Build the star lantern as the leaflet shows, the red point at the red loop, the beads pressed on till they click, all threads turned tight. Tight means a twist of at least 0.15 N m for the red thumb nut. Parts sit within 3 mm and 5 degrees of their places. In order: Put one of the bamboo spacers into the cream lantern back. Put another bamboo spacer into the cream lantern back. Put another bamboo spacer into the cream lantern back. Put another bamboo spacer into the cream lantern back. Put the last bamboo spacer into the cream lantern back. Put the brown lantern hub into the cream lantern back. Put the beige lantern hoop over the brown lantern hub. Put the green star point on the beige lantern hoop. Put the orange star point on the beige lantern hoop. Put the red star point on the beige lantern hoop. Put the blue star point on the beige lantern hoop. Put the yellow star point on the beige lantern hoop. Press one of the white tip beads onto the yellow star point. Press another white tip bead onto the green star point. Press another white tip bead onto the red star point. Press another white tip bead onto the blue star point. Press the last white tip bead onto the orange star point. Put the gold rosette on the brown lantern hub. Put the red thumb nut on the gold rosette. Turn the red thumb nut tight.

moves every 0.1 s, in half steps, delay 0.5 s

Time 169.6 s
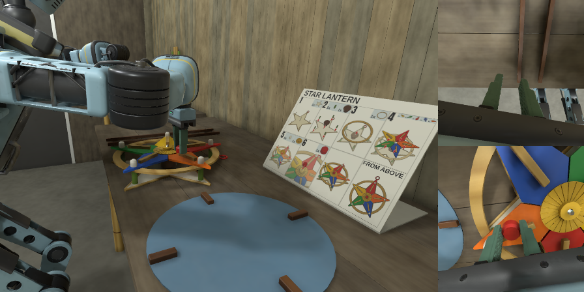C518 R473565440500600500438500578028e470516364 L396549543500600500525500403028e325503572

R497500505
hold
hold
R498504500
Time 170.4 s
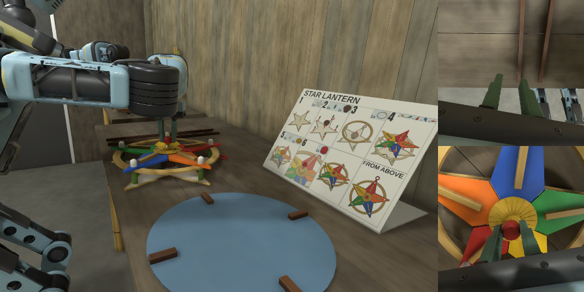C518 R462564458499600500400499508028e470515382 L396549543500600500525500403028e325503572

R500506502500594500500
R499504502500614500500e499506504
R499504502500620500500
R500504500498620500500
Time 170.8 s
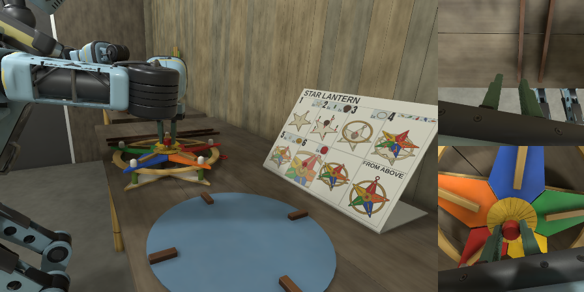C518 R462566458500600501400499509028e470516382 L396549543500600500525500403028e325503572

R500504500498620500500e499508502
R500504500500620500500
R500504500500622500500
R500504500499620502500e499508502
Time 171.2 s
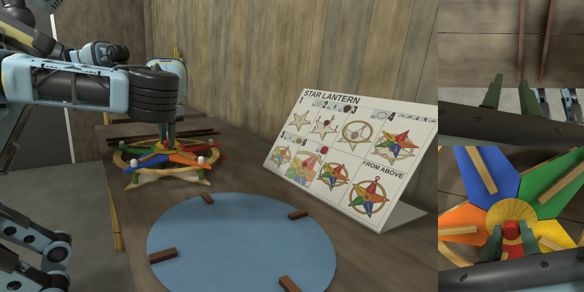C518 R461567459499600501427499569028e470517382 L396549543500600500525500403028e325503572

R500504500499620502500
R500504500498620500500
R500504500499620502500
R500504500500622502500e500508498
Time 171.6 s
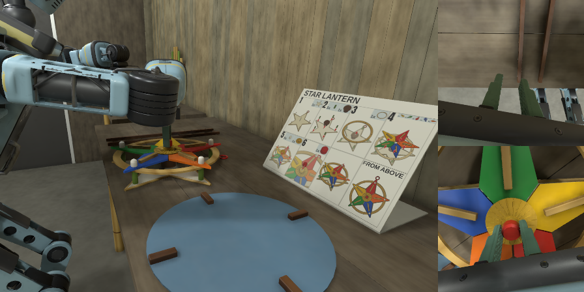C518 R461567459499600501507499600028e470519382 L396549543500600500525500403028e325503572

R500504498499622502500
R500504498499620502500
R500504498500620502500
R498504499500620502500
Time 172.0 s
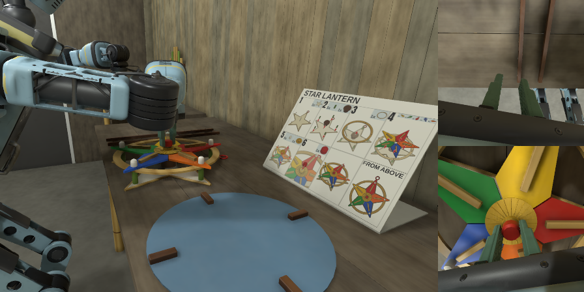C518 R461567459499600501582500558028e469521383 L396549543500600500525500403028e325503572

R498504499500620502500e498510500
R498504500500620502500
R498504500500620502500
R498504500500620502500
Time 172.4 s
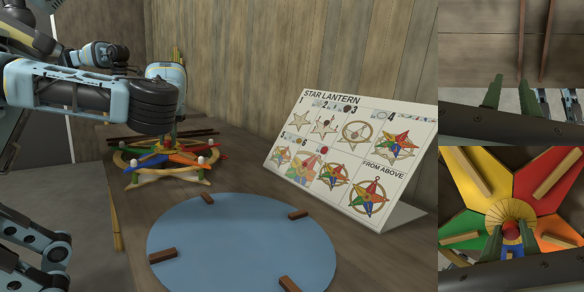C518 R462567459499600501596501473028e469523383 L396549543500600500525500403028e325503572

R498504500500620502500e496514499
R496504501500620502500
R496504501502620501500
R496502501502620501500
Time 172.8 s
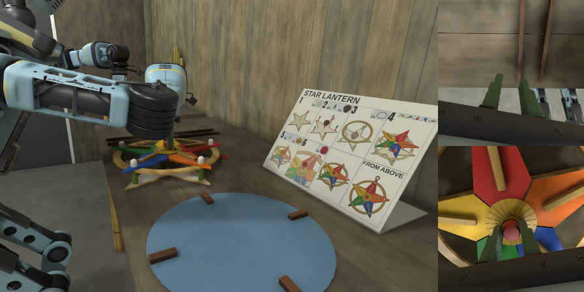C518 R462567459500600501540501408028e469525383 L396549543500600500525500403028e325503572

R498502500500612502500e497516503
R499502502500572500500
hold
hold
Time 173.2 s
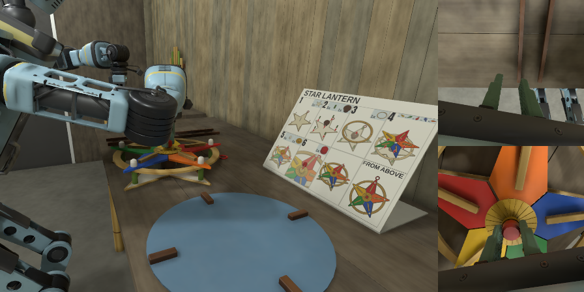C518 R462567459500600501454500411028e468529383 L396549543500600500525500403028e325503572

hold
R499502502502452500510e508470492
R499502502502402500509e514446489
R502500500500382500500e512450491
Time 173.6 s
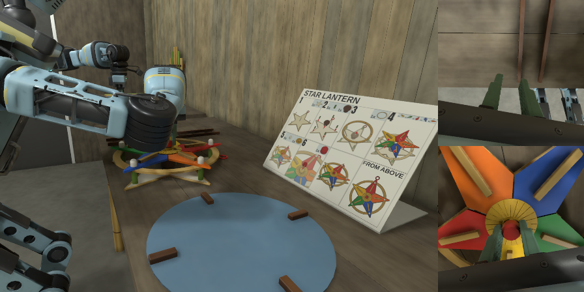C518 R462567459499600501410500456028e467532384 L396549543500600500525500403028e325503572

R500498500500382502500
R500498500500382502500
R500498500500380500500e502484501
R500498500500380500500
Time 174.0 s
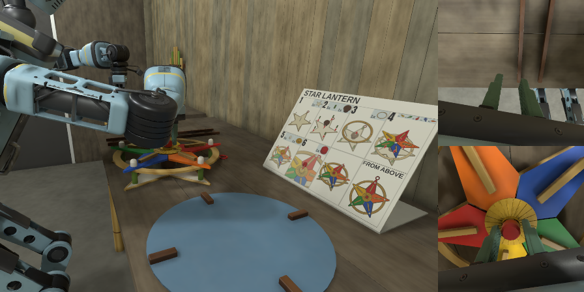C518 R461568459500600501423501436038e468530384 L396549543500600500525500403028e325503572

R500498500500382500500
R500500500500382500500
R500500500500380500500e502488500
R500500500500380502500
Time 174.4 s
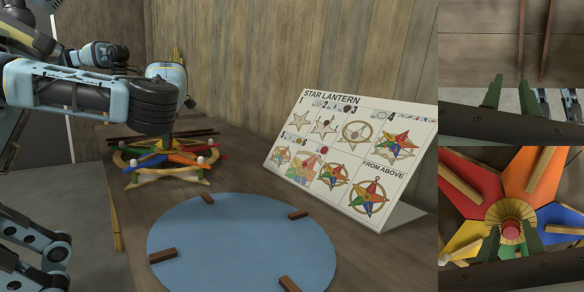C518 R462567459499600501500501400037e469523382 L396549543500600500525500403028e325503572

R502500500500382502500
R502500500500382500500
R500500500502380500500e502488500
R498500500502380500500
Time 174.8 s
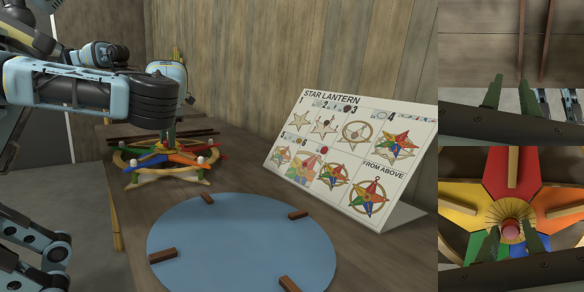C518 R461567459499600501577502437037e470521382 L396549543500600500525500403028e325503572

R500500500500382500500
R500500500500382500500
R500500500500380500500e500490502
R501500498500380500500
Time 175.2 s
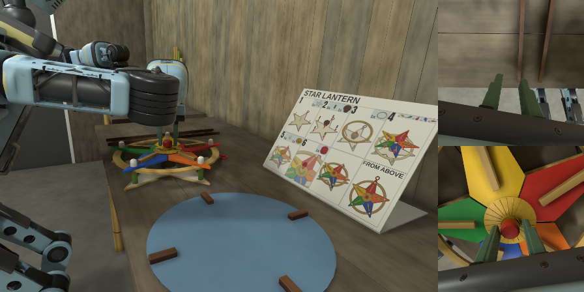C518 R462567459498600500598502520037e470519383 L396549543500600500525500403028e325503572

R502500500500382500500
R500502500500382500500e501492498
R500500500502380501500
R500498500500380502500
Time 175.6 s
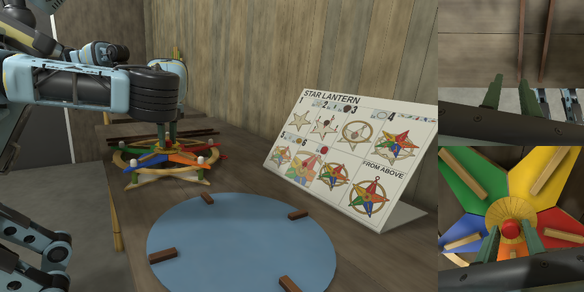C518 R461567459499600500547500588037e470517383 L396549543500600500525500403028e325503572

R500500500500382500500
R500500500502382500500e500494500
R500500500502396500484
R500500500500478500500
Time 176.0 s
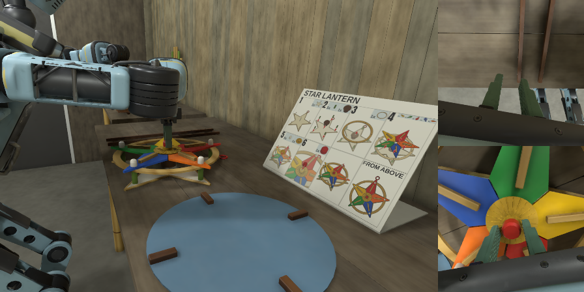C518 R462567459499600500461500592037e470515383 L396549543500600500525500403028e325503572

R500502500500568500500e500500500
R500502500500612500500
R500502500500620500500
R500502500498620500500e500504500
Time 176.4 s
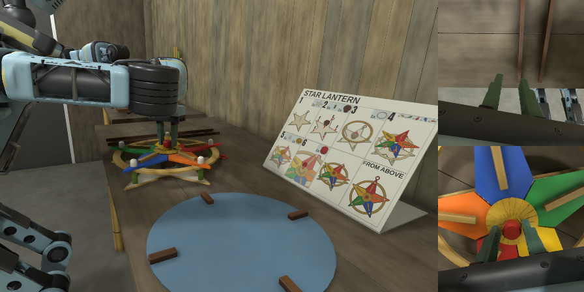C518 R462567459499600501405499530037e470515382 L396549543500600500525500403028e325503572

R500502500498620500490
R500502500498620500500
R500502500498618500500
R500502500498618500500e500504500
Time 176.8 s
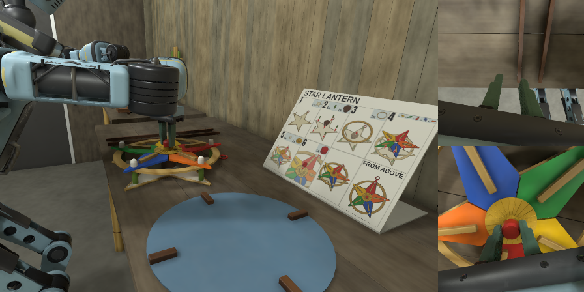C518 R462567459500600501428499569028e470515382 L396549543500600500525500403028e325503572

R500502500498620500500
R500502500498620500500
R500502500498620500500e499506502
R500502500498618500500
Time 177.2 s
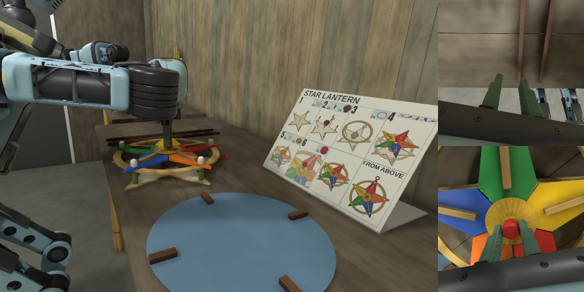C518 R462567459499600501508499600028e470516382 L396549543500600500525500403028e325503572

R500502500498618500500
R500502500498620500500e500506500
R500502500500620502500
R500502500500618500500
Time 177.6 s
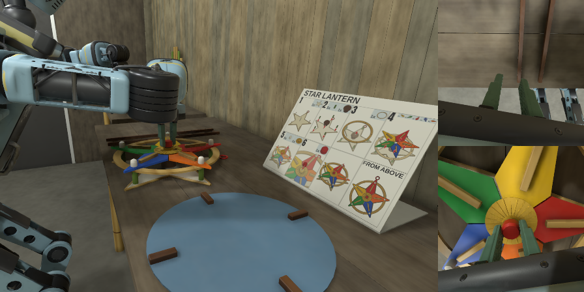C518 R462567459499600501582500557028e470518382 L396549543500600500525500403028e325503572

R500502500500618500500
R498502500500620502500e498508500
R498502500500620500500
R498502500500618500500
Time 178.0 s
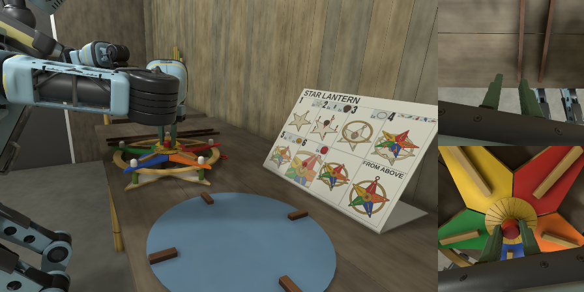C518 R462567459499600501596501472028e470519383 L396549543500600500525500403028e325503572

R500502500500618500500e498508500
R500502500500620500500
R498502500500620500500
R498502500500618500500e499510502
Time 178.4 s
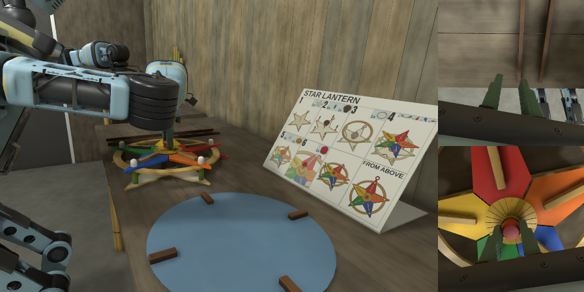C518 R462567459499600501539501408028e470521382 L396549543500600500525500403028e325503572

R498502500500610500500
R498502500500570500500
R500500500500526500500
hold
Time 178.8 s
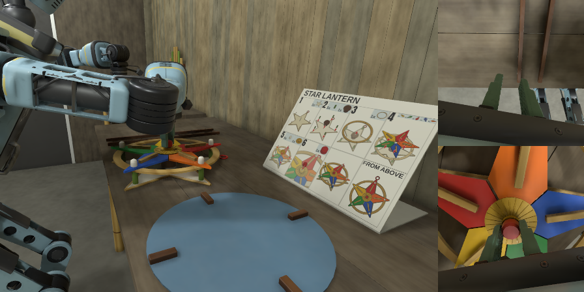C518 R462567459499600501454501411028e469523382 L396549543500600500525500403028e325503572

hold
R500500500500450500510
R500502500500402500509
R500500500500382500500e503486497
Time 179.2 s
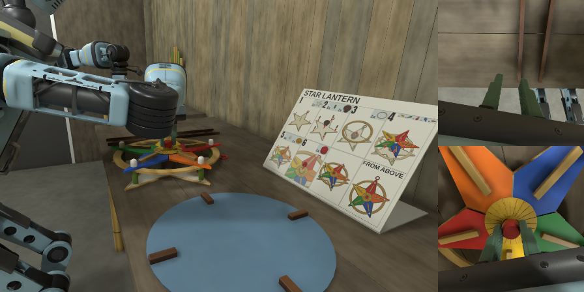C518 R462567459500600501410500457028e469525383 L396549543500600500525500403028e325503572

R500500500500380502500
R502498500500380500500
R502500500500380500500e502486500
R500500500500380500500
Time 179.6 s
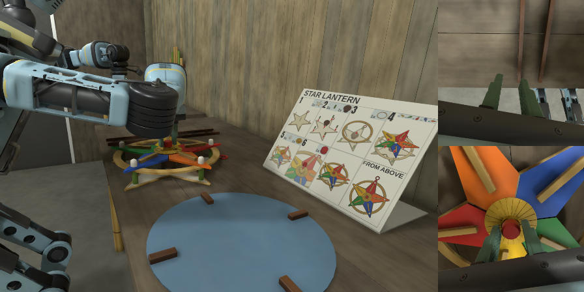C518 R462568459499600501423500436038e469525383 L396549543500600500525500403028e325503572

R500500500500380502500
R500500500500380502500
R502500500500380500500e502488500
R500500500502380500500
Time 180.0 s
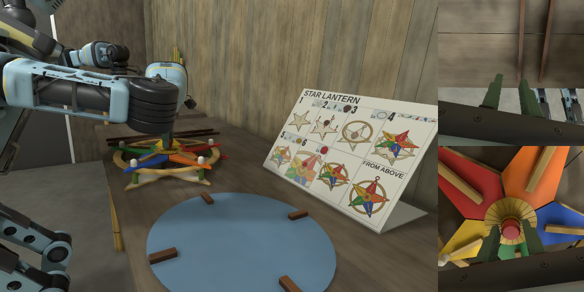C518 R462568459499600501500501400037e469523382 L396549543500600500525500403028e325503572

R500500500502380500500
R500500500500382500500e502490500
R500500500500382500500
R500500500500380500500
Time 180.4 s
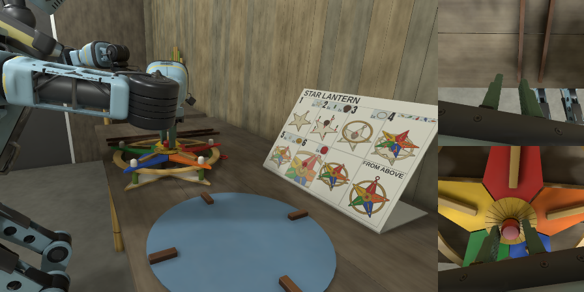C518 R462568459498600501578502438037e470521382 L396549543500600500525500403028e325503572

R500500498500380500500
R502500500500380500500e501486498
R502500500500380500500
R500498500500380500500
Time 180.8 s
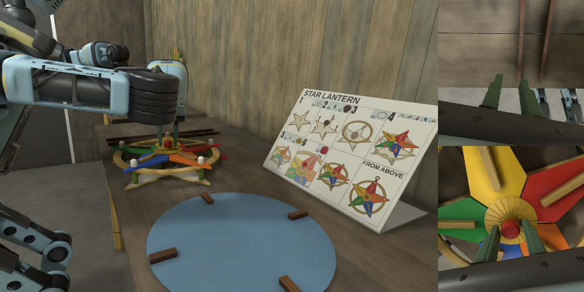C518 R462568459499600501598501521037e470518382 L396549543500600500525500403028e325503572

R498500500500380500500
R500500500502380501500
R500500500500380502500e501492496
R500500500500380500500
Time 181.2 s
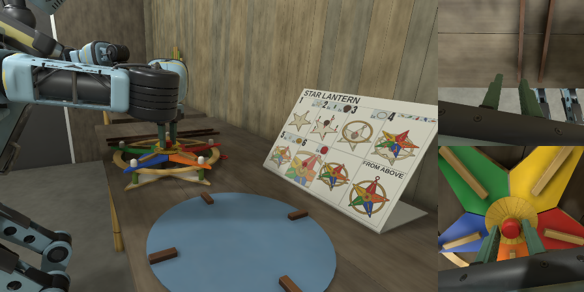C518 R462568459499600500545500589037e470517382 L396549543500600500525500403028e325503572

R500500502502380500500
R500502500502382500500e501494496
R500500500500398500484
R500498500500478500500
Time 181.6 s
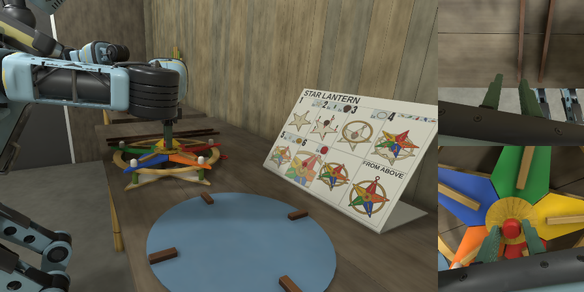C518 R462568459499600501459499591037e470516382 L396549543500600500525500403028e325503572

R500500500500566500500
R500500500500612500500e500502500
R500500500500620500500
R502500500500620500500
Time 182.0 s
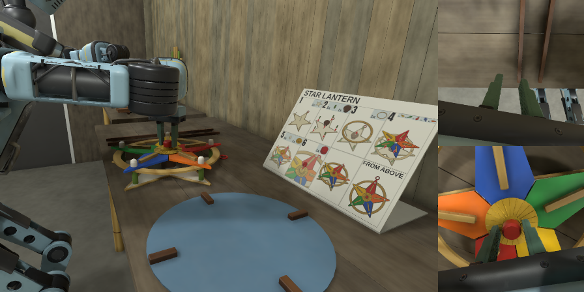C518 R462568459500600501404499527037e470515382 L396549543500600500525500403028e325503572

R502500500500620500490e500504498
R500500500498620500500
R500500500498620500500
R500500500498620500500
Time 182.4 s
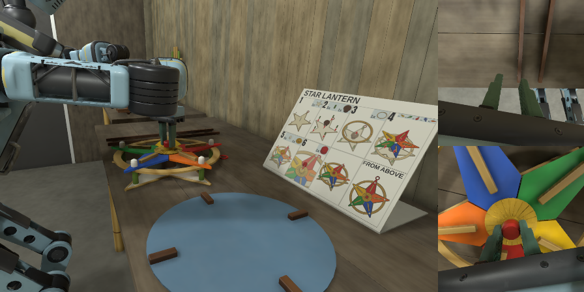C518 R462568459499600501426499568028e470515382 L396549543500600500525500403028e325503572

R500500498498620500500e500502500
R500500498498620500500
R500500498498620500500
R498500500498620500500e499506502
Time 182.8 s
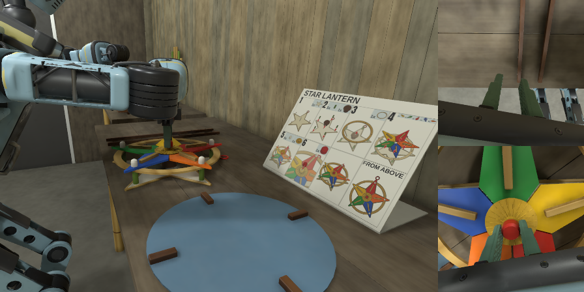C518 R462568459499600501506499600028e470516382 L396549543500600500525500403028e325503572

R498500500498620500500
R498500500498620500500
R500500500499620502500e500506500
R500500500500620502500
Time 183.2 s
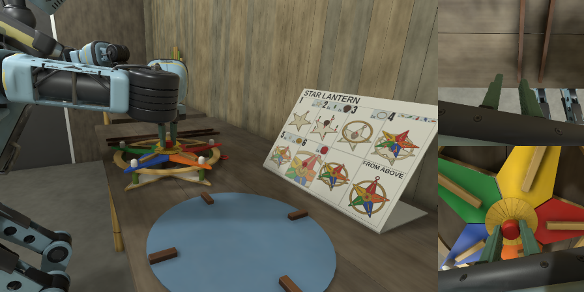C518 R462568459499600501581500558028e470517382 L396549543500600500525500403028e325503572

R500500500500620500500
R500500500500620500500
R500500500500620500500e498506500
R498500500500620500500
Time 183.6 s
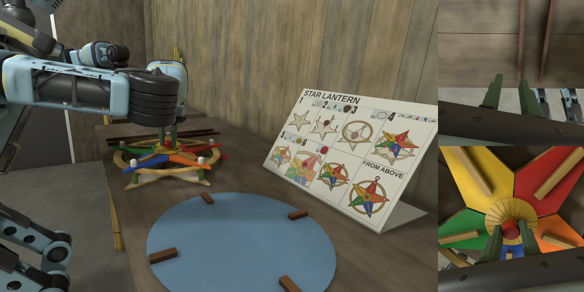C518 R462568459499600501596501473028e470519382 L396549543500600500525500403028e325503572

R498500500500620500500
R498500500500620500500e499508502
R500500502500620500500
R500500502500620500500
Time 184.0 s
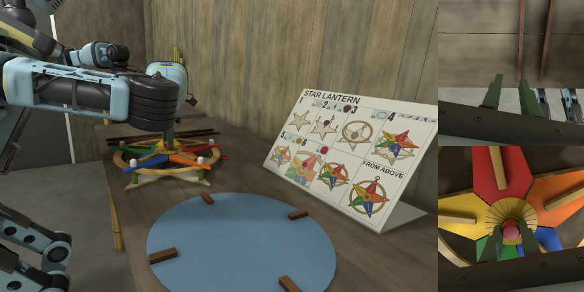C518 R462568459499600501540501408028e469521382 L396549543500600500525500403028e325503572

R500500500500612500500e499510502
R500500500500570500500
hold
R500500500500504500500
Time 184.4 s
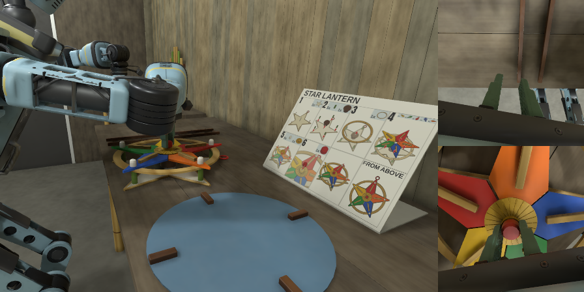C518 R462568459499600501454501411028e469523382 L396549543500600500525500403028e325503572

hold
hold
R500500500500450500510
R500500500500400500509
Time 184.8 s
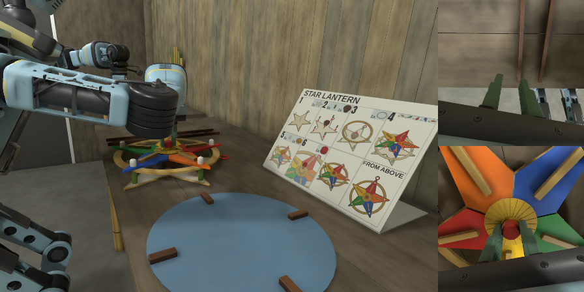C518 R462568459499600501410500457028e469525382 L396549543500600500525500403028e325503572

R500500500500382500500e503482497
R502500500500382500500
R502498500500380500500
R500500500500380502500
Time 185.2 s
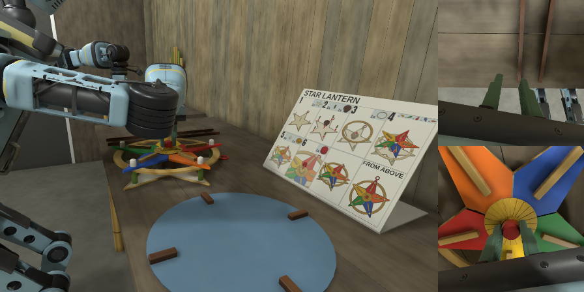C518 R462568459499600501411500454028e469525382 L396549543500600500525500403028e325503572

R500500500500380500500
R502500500500380500500e502488500
R500500500500380500500
R500500500500382500500
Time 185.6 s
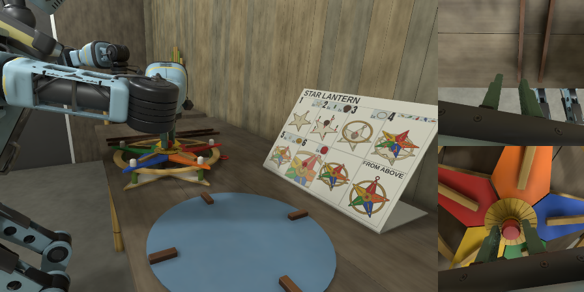C518 R462568459499600501478501402037e469522382 L396549543500600500525500403028e325503572

R500500500500382500500e502490500
R500500500500380500500
R500500500500380502500
R500500500500380502500e501488498
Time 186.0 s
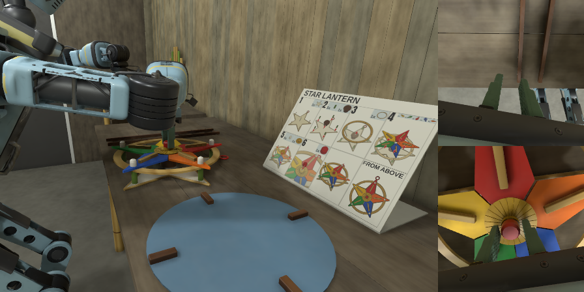C518 R462568459498600501562502422037e469521382 L396549543500600500525500403028e325503572

R502500500502380500500
R501500498502380500500
R500500500500380500500
R500500500500380500500
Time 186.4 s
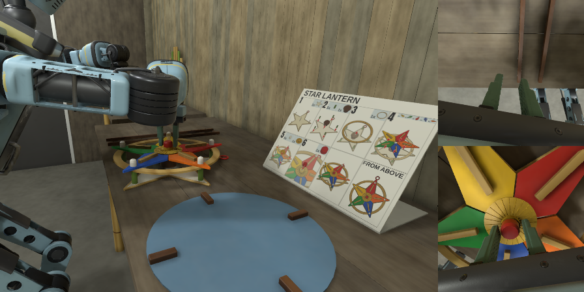C518 R462568459499600500600501499037e470519382 L396549543500600500525500403028e325503572

R500500500500380500500e501488498
R500500500500382500500
R500498500500382500500
R500500500500380500500
